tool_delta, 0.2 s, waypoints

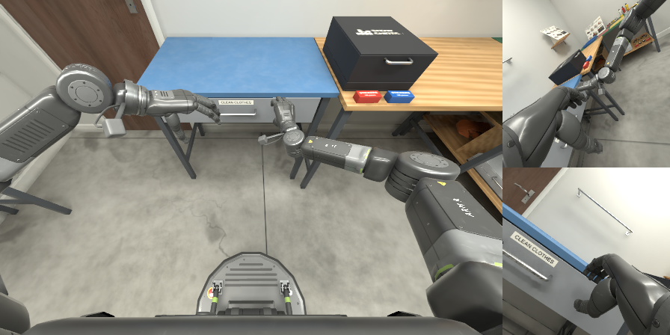R 98 466 573, -11 66 75, -9 -75 65, 50, tips 15 13 124, 21 81 126, 4 77 125, -12 77 122, -28 80 110. L -135 324 331, 28 95 13, -85 31 -42, 89, tips 15 5 125, 21 -99 125, 4 -98 125, -13 -98 122, -28 -99 105. Base. Head 0 48. Camera 597, 0 84 54, 100 0 0

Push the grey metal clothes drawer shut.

R496493480505500499531t500483500i500515500m500519500r500517501l501515497 L500500500500500500507t500507499i500494499m500493500r500491500l500495497 B500500500
